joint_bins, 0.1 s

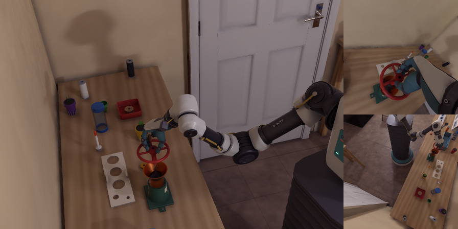R joints 40 20 101 -5 -108 48, 542 -404 1106, 18 10 -98, 57 -82 2, 21, tips 15 29 124, 24 64 125, 7 66 125, -10 42 56, -22 42 51. Torso joints 391. Base. Camera 850 554 2097, -29 -71 -64, -91 41 -5

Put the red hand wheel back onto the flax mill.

128 128 128 128 128 128 18 128 128 128 128 128 128 128 128 128 128 128 128 128 128 128 128 128 128 128
